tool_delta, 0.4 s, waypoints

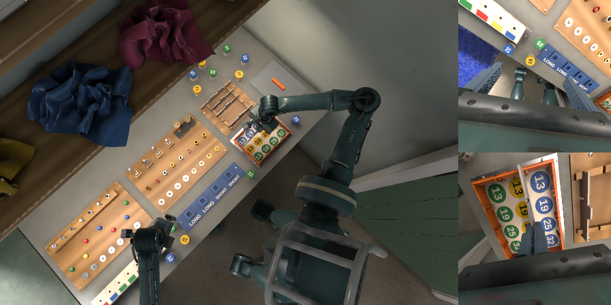R 119 1160 367, -7 99 -8, -71 0 70, 2. L -213 1007 -47, 0 100 0, 38 0 93, 110. Base. Camera 1239, 0 97 23, 100 0 0

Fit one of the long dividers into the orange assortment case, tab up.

R498501507499499500498 L500500500
